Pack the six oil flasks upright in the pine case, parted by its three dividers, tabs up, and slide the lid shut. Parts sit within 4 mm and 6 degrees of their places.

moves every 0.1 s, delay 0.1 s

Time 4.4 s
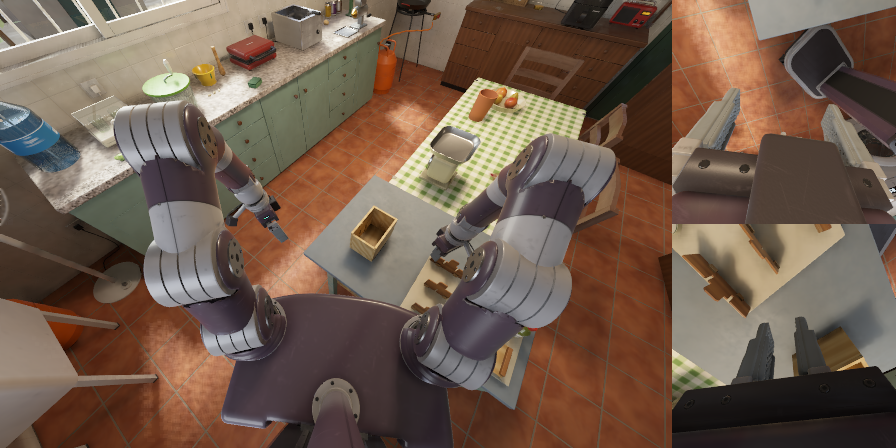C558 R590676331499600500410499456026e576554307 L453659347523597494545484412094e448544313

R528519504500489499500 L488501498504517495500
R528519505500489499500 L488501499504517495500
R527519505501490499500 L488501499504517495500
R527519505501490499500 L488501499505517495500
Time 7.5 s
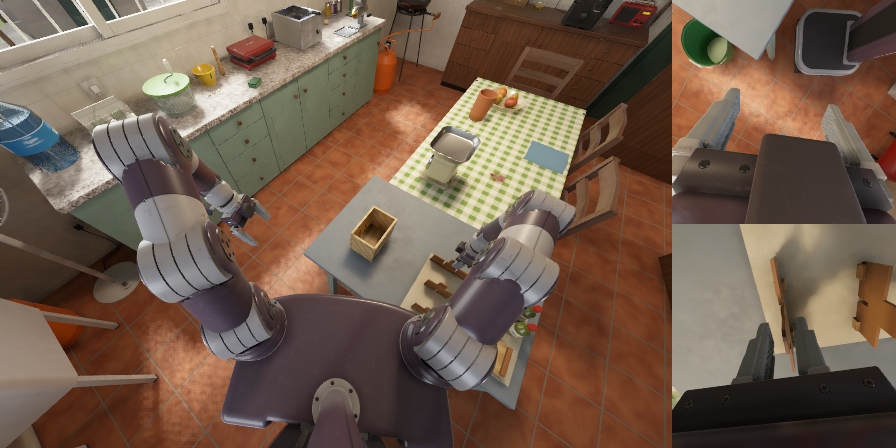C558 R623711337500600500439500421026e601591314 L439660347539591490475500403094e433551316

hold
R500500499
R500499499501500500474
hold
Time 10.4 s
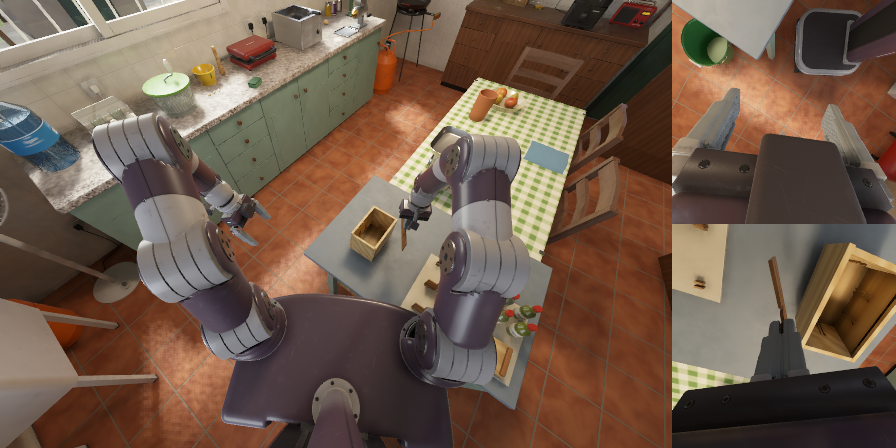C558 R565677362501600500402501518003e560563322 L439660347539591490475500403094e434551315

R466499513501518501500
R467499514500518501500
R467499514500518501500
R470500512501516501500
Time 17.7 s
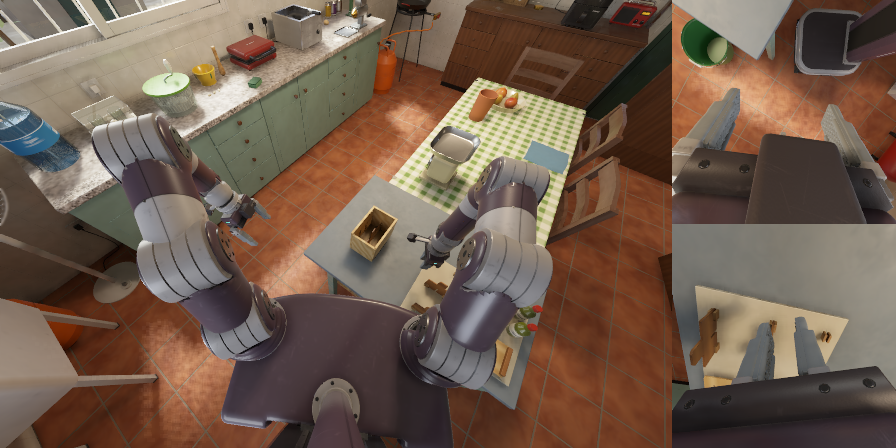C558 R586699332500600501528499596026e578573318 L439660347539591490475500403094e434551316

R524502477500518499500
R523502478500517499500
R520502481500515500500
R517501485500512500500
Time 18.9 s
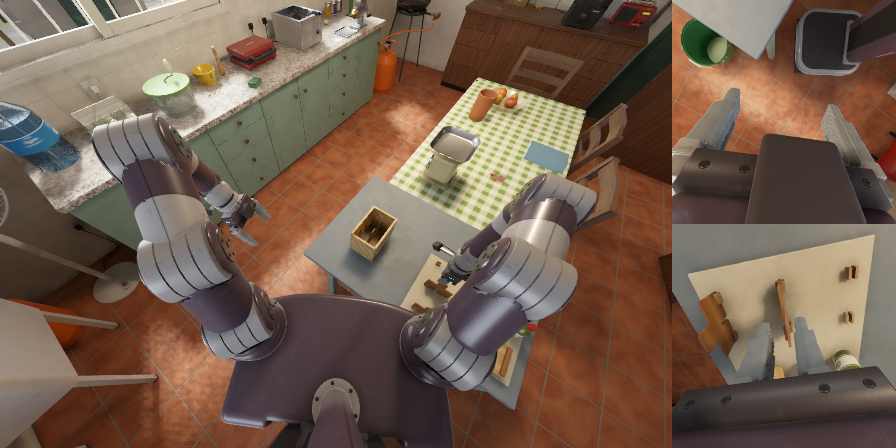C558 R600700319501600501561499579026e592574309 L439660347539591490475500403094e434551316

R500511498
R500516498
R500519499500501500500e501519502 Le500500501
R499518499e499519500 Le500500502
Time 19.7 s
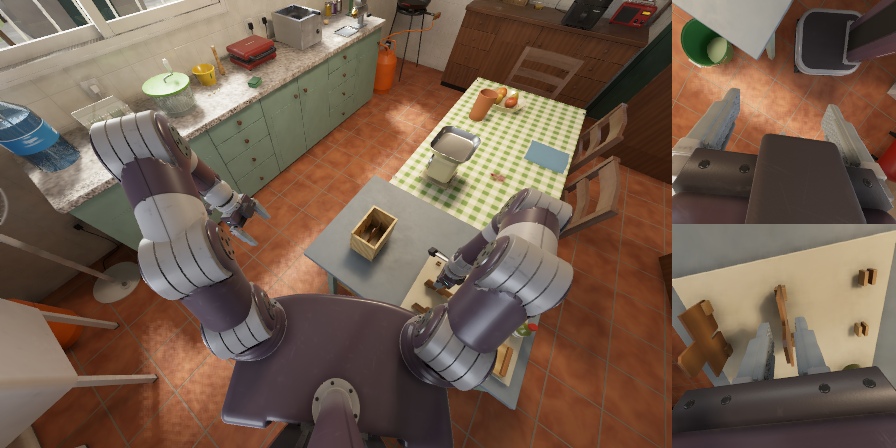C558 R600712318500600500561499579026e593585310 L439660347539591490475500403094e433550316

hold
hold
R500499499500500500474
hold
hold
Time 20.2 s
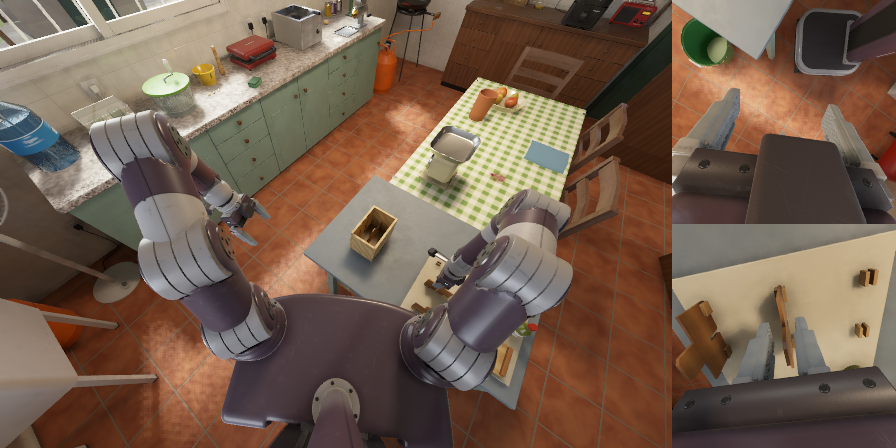C558 R600712318500600500561499579014e593586310 L439660347539591490475500403094e433550316

hold
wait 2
R499492499
R499483499
R497472502e494474499 Le500500499
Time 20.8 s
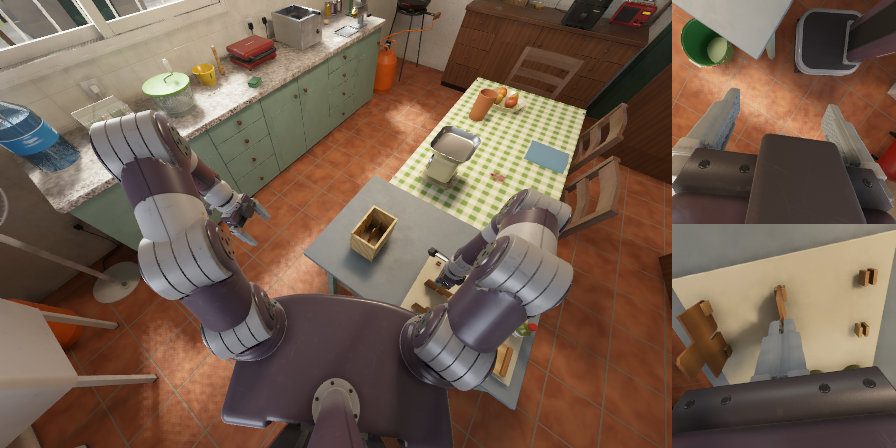C558 R600711318501600501561499579003e593585310 L439660347539591490475500403094e433550316

R493464507e491466503 Le500501499
R486463515e482466506 Le500501499
R479466523
R473471529
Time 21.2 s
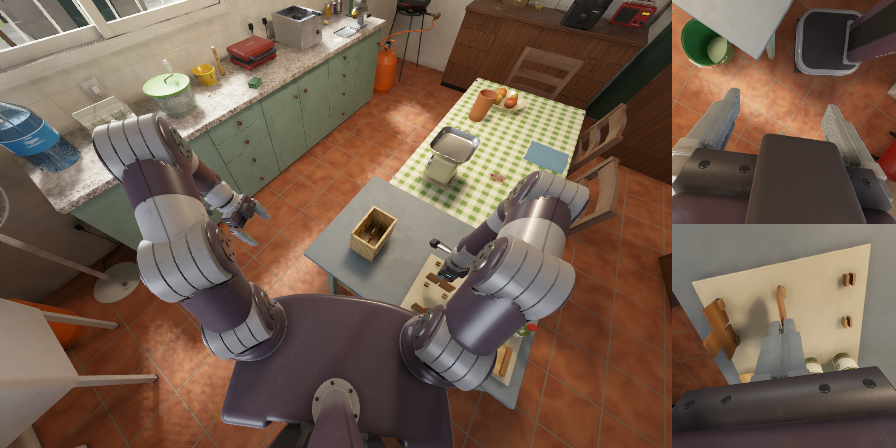C558 R597698322501600501561499579003e588572311 L439660347539591490475500403094e433551316

R469475533
R468477534
R468478535
R468480536
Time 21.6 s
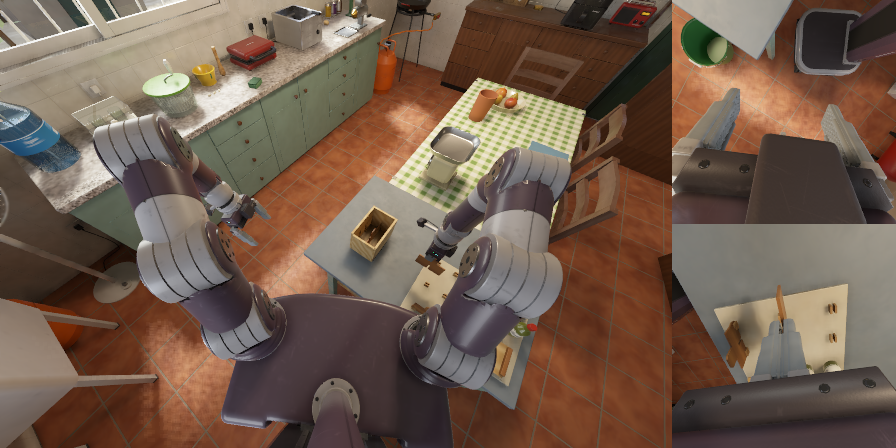C558 R584686336501600500562499579003e574564314 L439661347539591490475500403094e434551316

R467483536
R467486537
R466489537
R466491538
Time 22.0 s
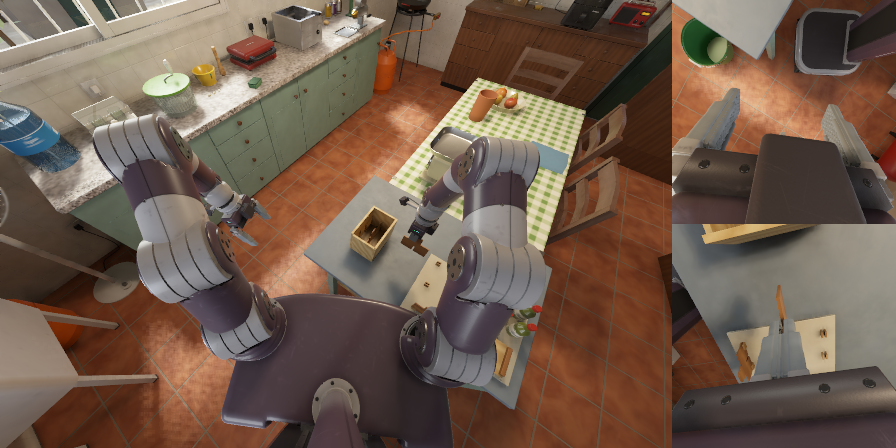C558 R570679352501600500562499579003e563561318 L439661347539591490475500403094e434551316

R466493538
R465496538
R465499537
R468500534
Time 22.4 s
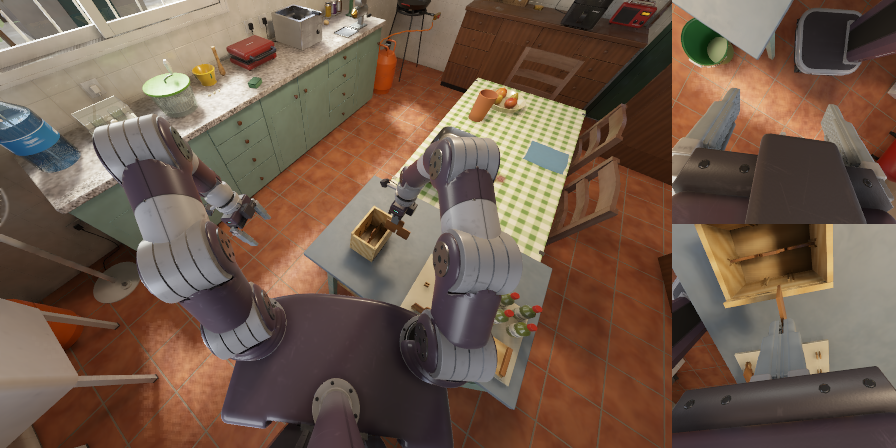C558 R555676369501600500562500579003e553566324 L439661347539591490475500403094e434551315

R473499530
R481499521
R488500512
R495500505
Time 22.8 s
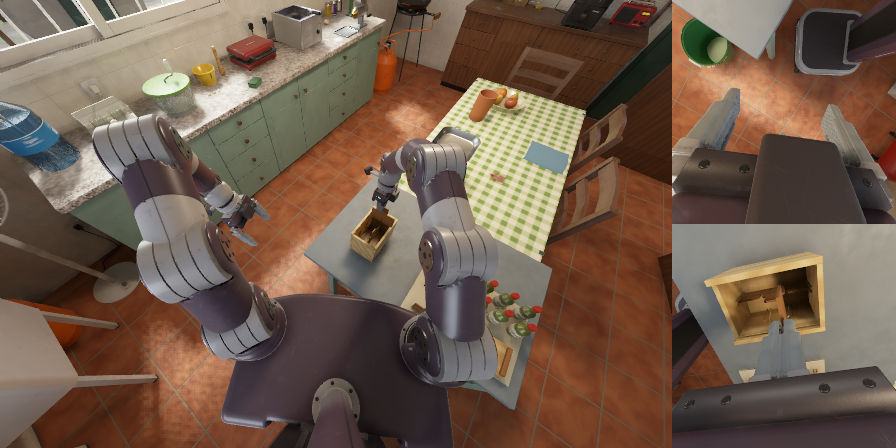C558 R544676381501600500561500579003e547573329 L439661347539591490475500403094e434551315

R499499501
hold
R501499499500499500500
hold
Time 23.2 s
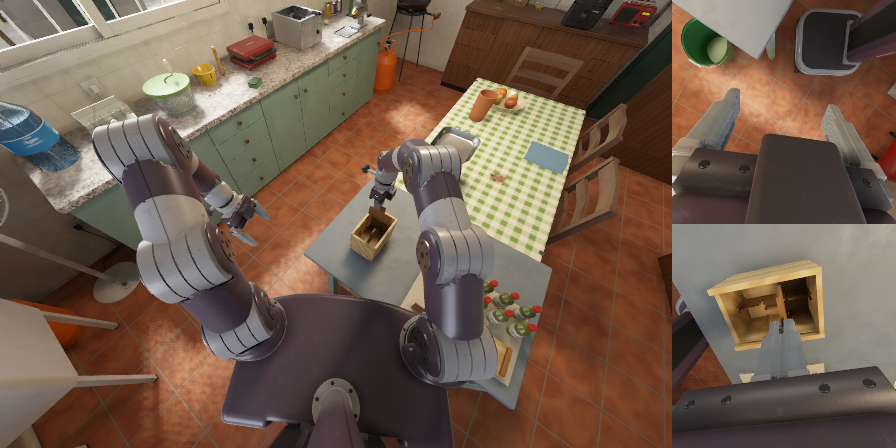C558 R542676383500600501561499579003e546575330 L439661347539591490475500403094e434551315

L501499499
R501500499
R501507499500501500500
R502515499
R502523499501501500500
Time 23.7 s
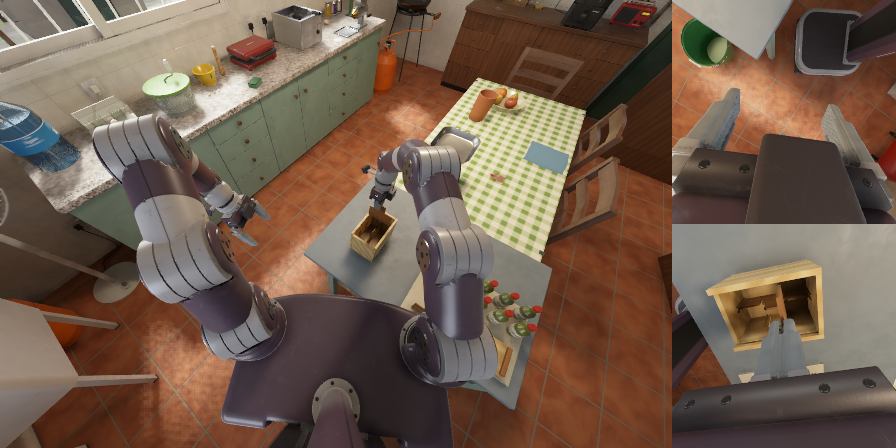C558 R543677383500600500561500579003e546576330 L439661347539591490475500403094e434551315

R501529499
R501532499
R501531499
R501531498
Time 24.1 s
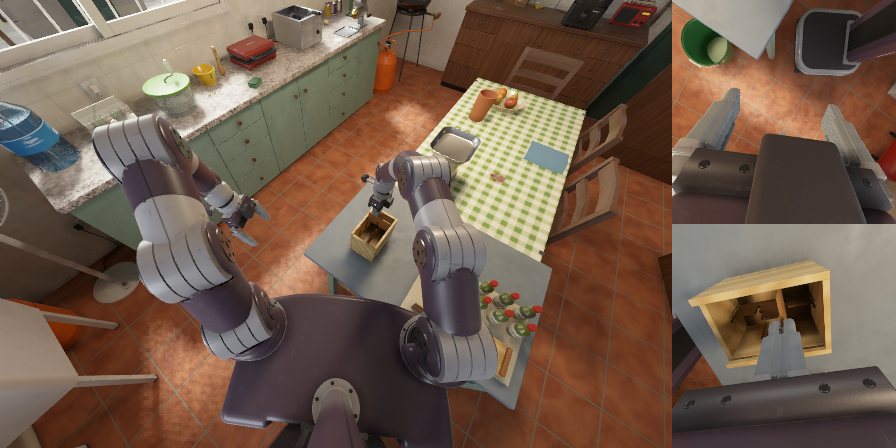C558 R543690384500600500562499578003e546585333 L439661347539591490475500403094e434551315

R500532499
R500532499
R501530499
R501524499
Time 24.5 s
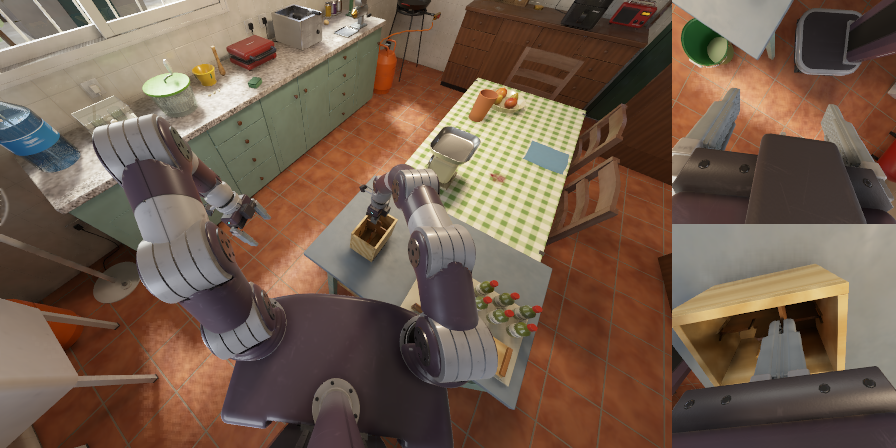C558 R543704384500600500562500578003e546597335 L439661347539591490475500403094e434551315

R500517499
R500511499
R501507499
R501503498
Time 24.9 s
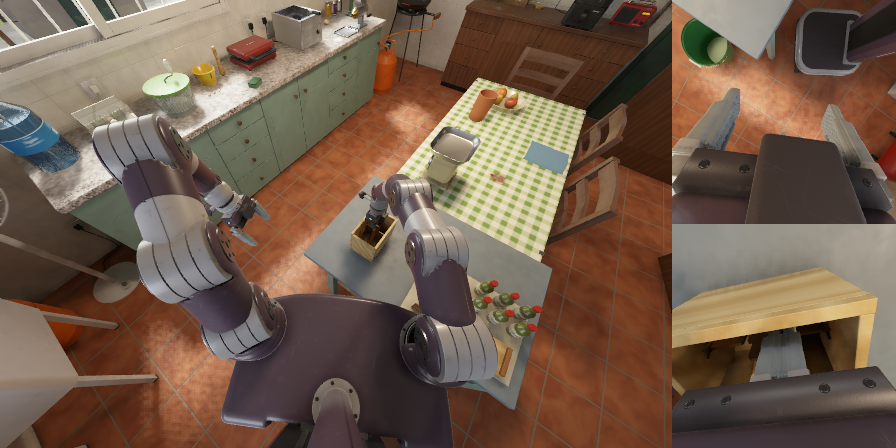C558 R543713384500600501562499578003e545605336 L439661347539591490475500403094e434551315

hold
hold
R500500499500500500511
hold
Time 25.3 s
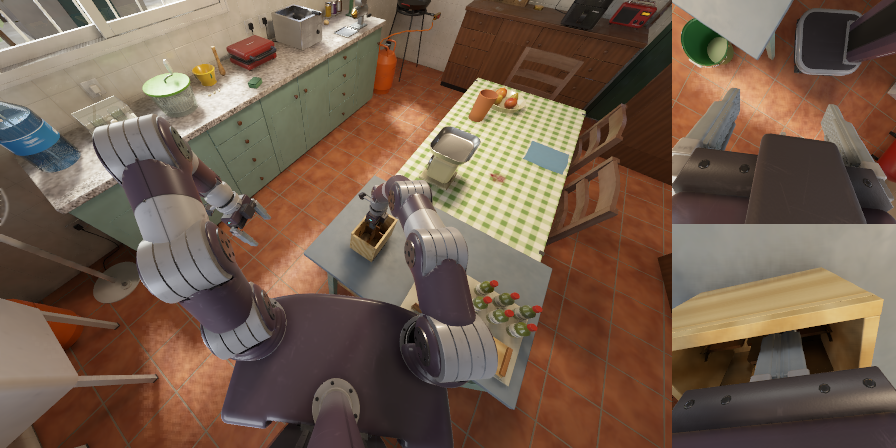C558 R543714384501600501562499578003e546605336 L439661347539591490475500403094e434551315

hold
hold
R501498499
R501491499
R501482499
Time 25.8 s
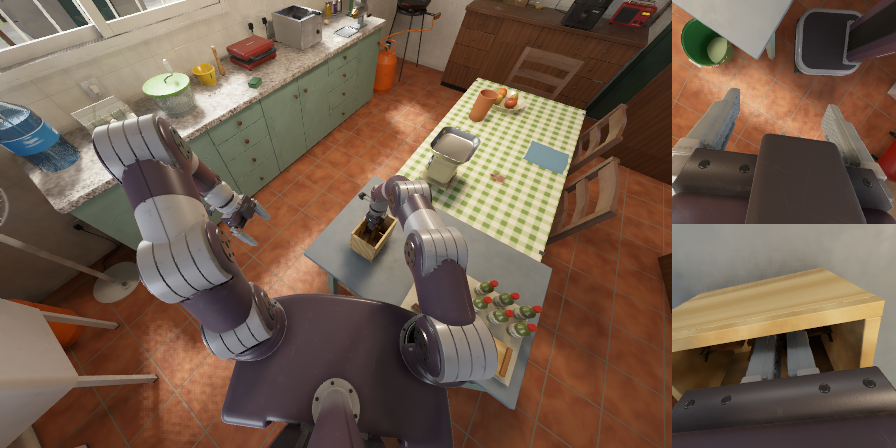C558 R543713383501600501562499578014e545605336 L439661347539591490475500403094e434551315

R501469499
R501459498
R504461493
R508470486499500500512
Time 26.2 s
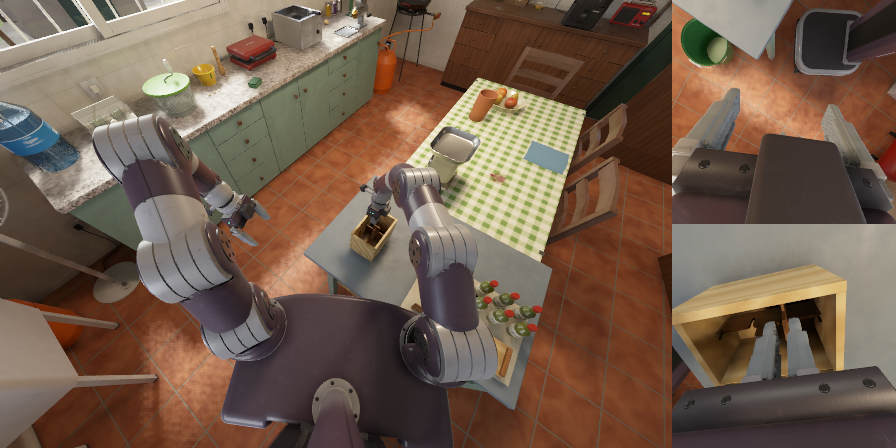C558 R543699383501600502562498578014e546594335 L439661347539591490475500403094e434551315

R514484476
R519496467
R523501459
R525503453
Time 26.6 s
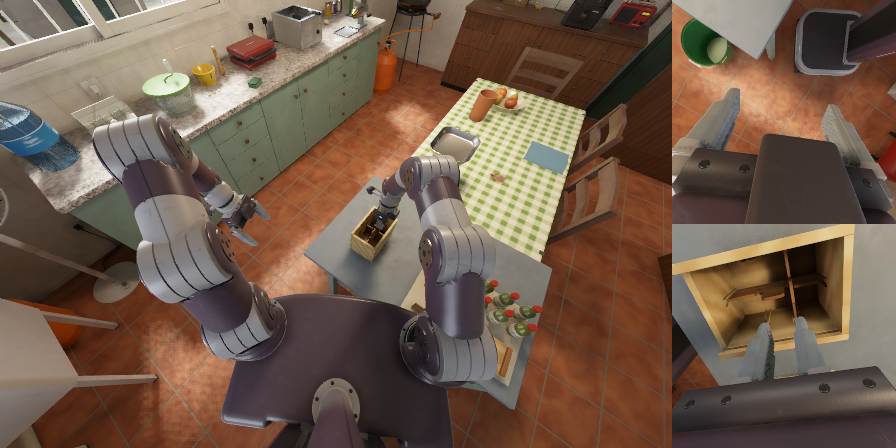C558 R549694372501600501562499579026e549582331 L439661347539591490475500403094e434551315

R525504451
R525504450
R524504449499499500500
R523504449
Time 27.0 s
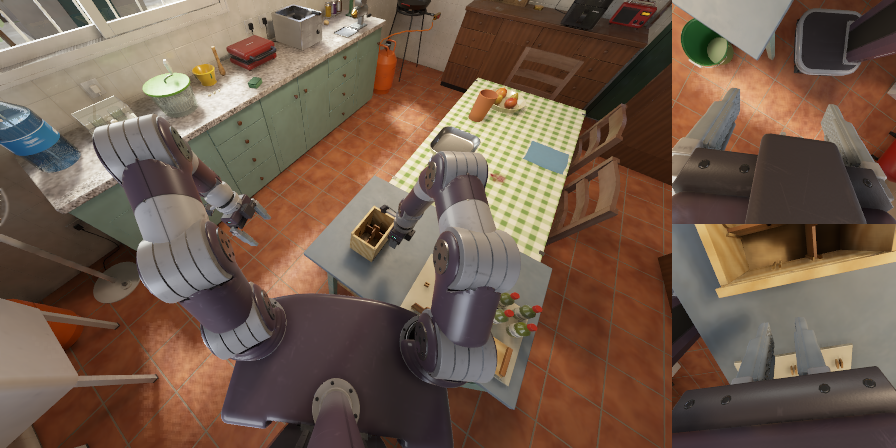C558 R560696351500600502562499579026e556575325 L439661347539591490475500403094e434551316

R523504450499500500500
R522504449
R522504449
R521503449
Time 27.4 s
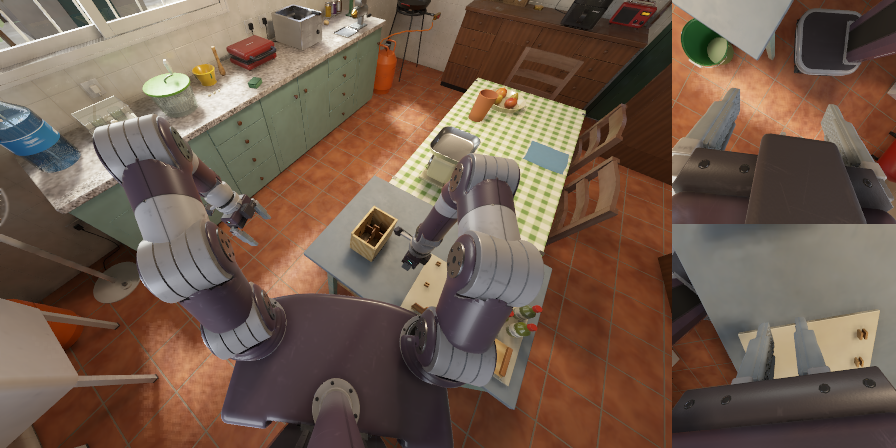C558 R569698329500600501561499579026e565572320 L439661347539591490475500403094e434551316

R520503449
R520503449
R518503452
R516503457
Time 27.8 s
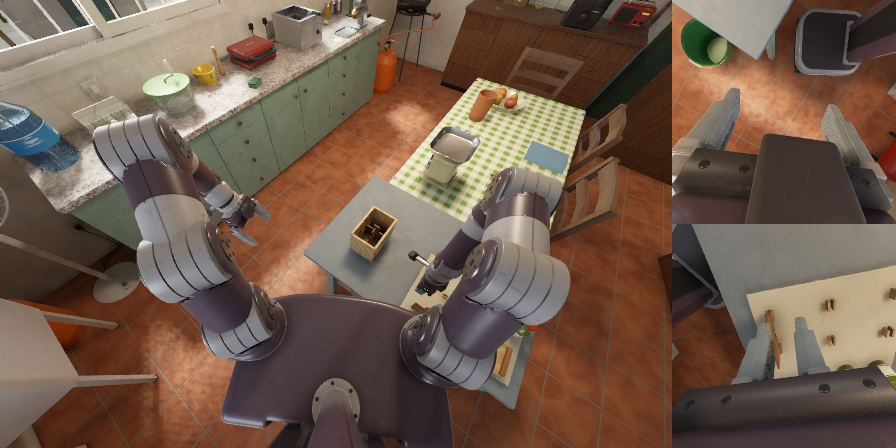C558 R578699307500600501561499579026e579573311 L439660347539591490475500403094e434551316

R511502469
R507501481
R503501491
hold
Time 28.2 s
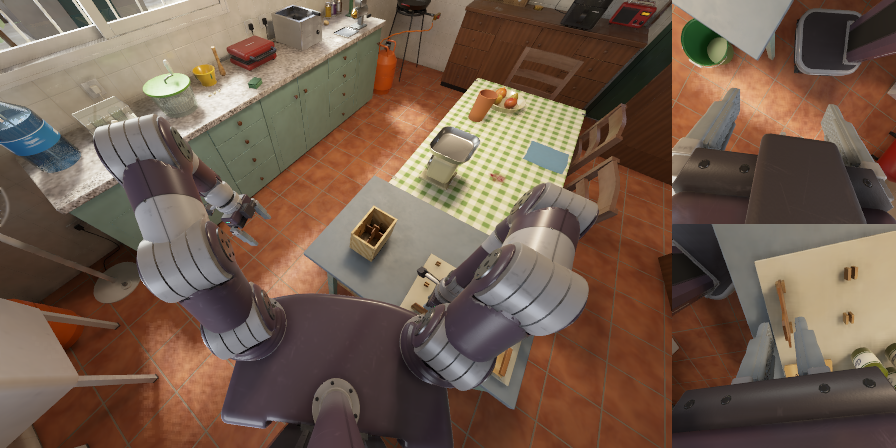C558 R582700296500600501561499579026e589574304 L439660347539591490475500403094e433551316

hold
hold
R500505499
R500511499
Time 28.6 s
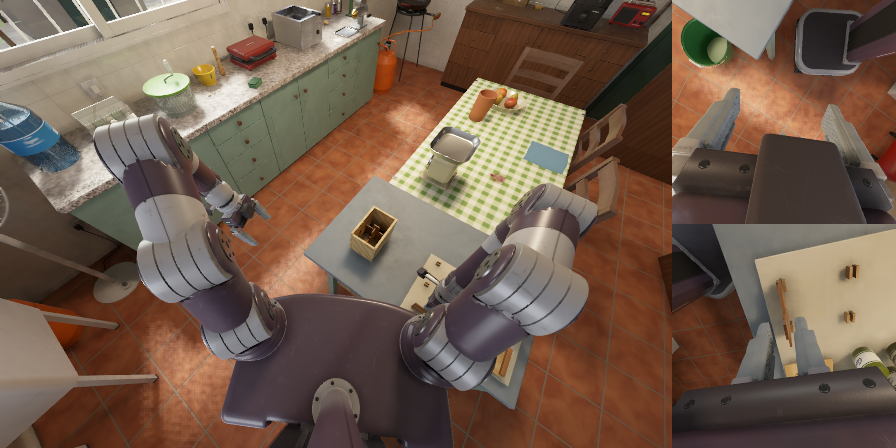C558 R582701296500600500561499579026e589575303 L439661347539591490475500403094e434551316

R500516498
R500519499
R500518499
R500515499
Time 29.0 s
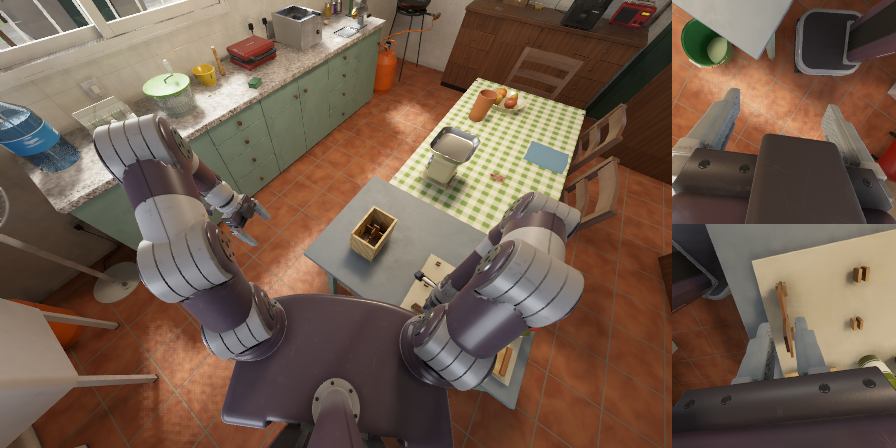C558 R582709296500600500561500579026e591582305 L439660347539591490475500403094e434551316

R500511499
R499506499
R499502499
R500500499
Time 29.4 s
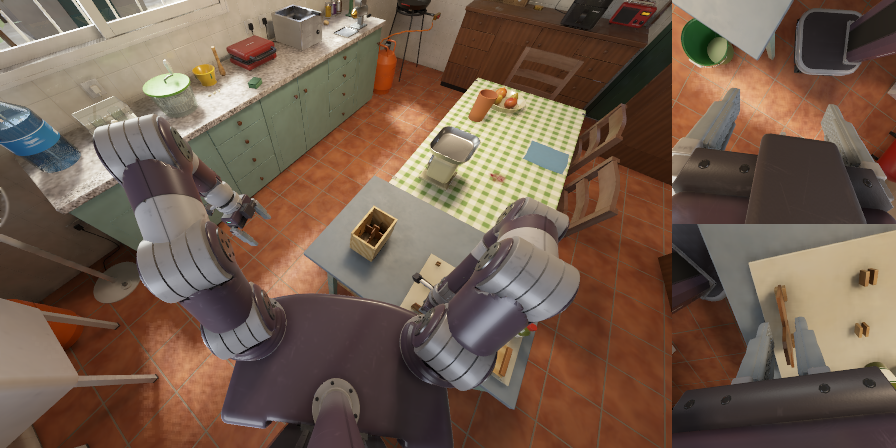C558 R582713296500600500561500579026e592588306 L439660347539591490475500403094e434551316

hold
R500499499500500500474
hold
hold
hold
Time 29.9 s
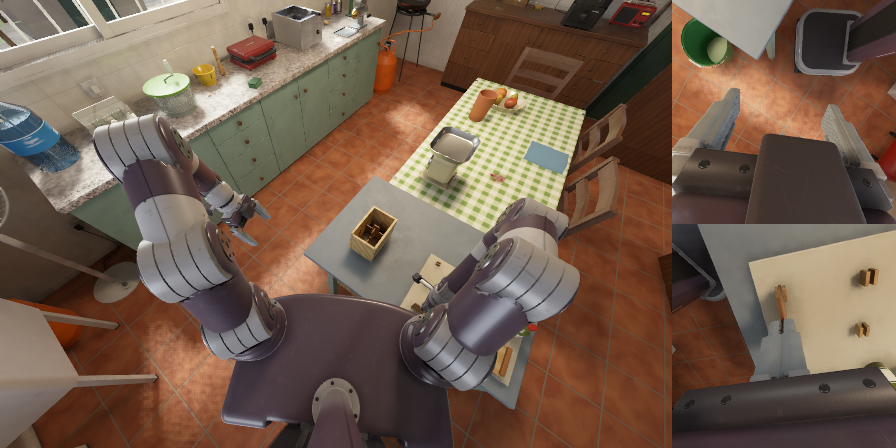C558 R582713296500600500561500579003e592588307 L439660347539591490475500403094e434551316

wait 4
R499500499
hold
hold
R499492499
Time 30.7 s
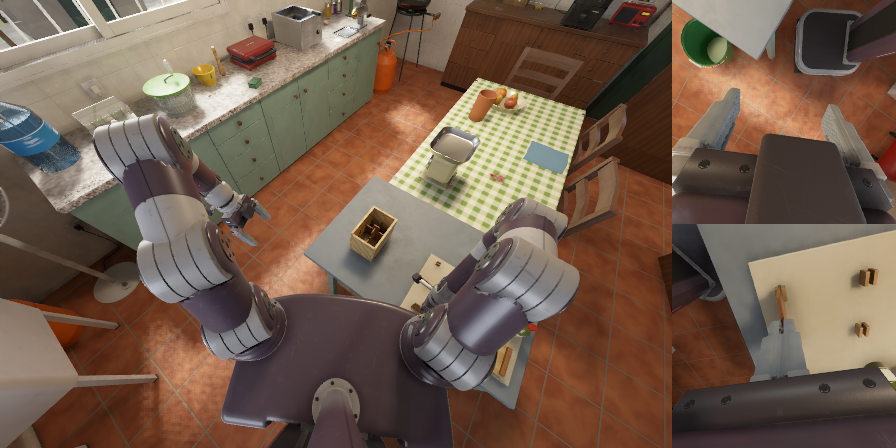C558 R582713296501600500561499579003e592588307 L439660347539591490475500403094e434551316

R499483500
R498471504
R495463509
R489464520
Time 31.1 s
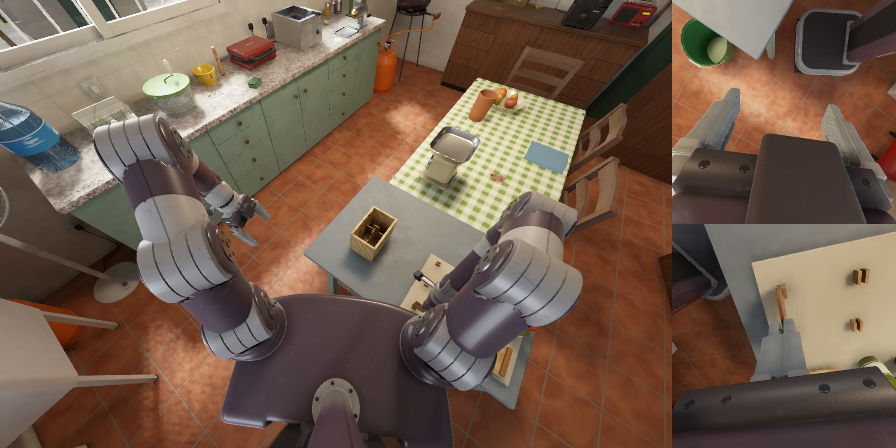C558 R581706297501600500561499579003e589580306 L439660347539591490475500403094e433551316

R484470531499500500500
R480475539
R479479542
R479481541
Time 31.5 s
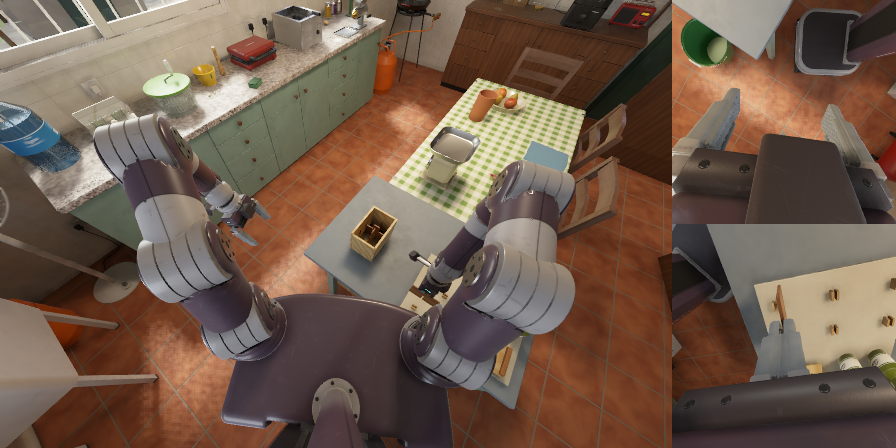C558 R575692309501600499561500579003e575565310 L439661347539591490475500403094e434551316

R481482539
R485485532501500501500
R490489523
R493491518
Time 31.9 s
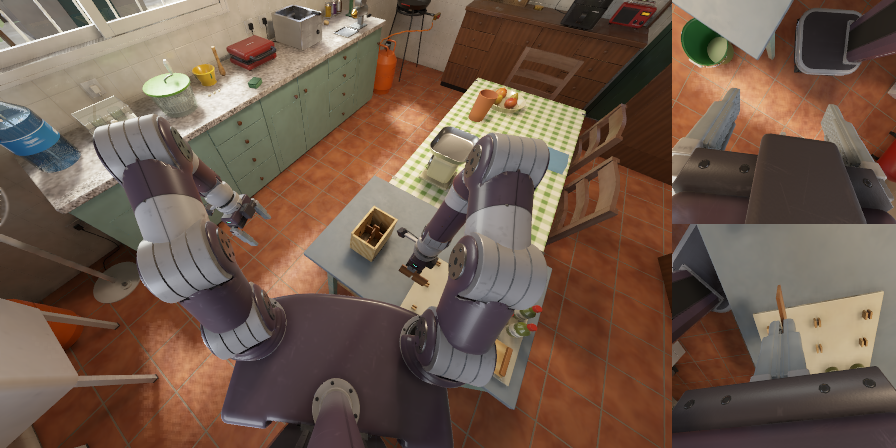C558 R567685325500600500561500579003e565559317 L439661347539591490475500403094e434551316

R493494514
R492495512
R493495512
R490494516
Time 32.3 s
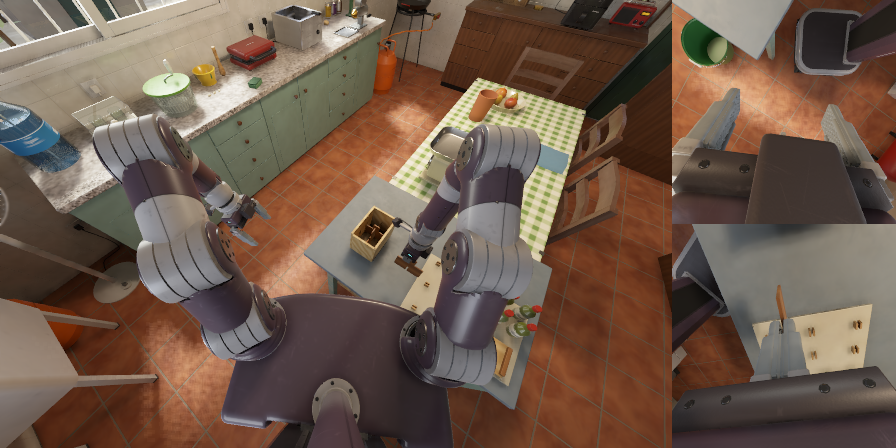C558 R563682332500600500561500579003e561557319 L439660347539591490475500403094e434551316

R482491528
R475489539
R471490542
R470492542
